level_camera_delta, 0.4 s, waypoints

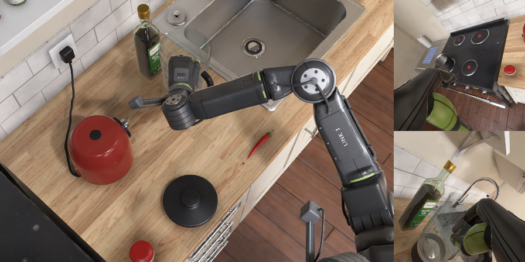R -34 1083 719, 2 89 45, 3 -45 89, 0, tips 17 38 124, 21 53 125, 3 50 124, -13 52 122, -28 72 109. L 91 841 125, 0 100 0, 100 0 7, 96, tips 15 12 123, 21 -106 124, 4 -106 125, -13 -107 122, -28 -104 102. Camera 1287, 1 89 46, 100 -1 0

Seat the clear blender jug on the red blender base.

R482426452501476500500t502536480i499480490m501491495r501495498l500497500 L501500499500500500500
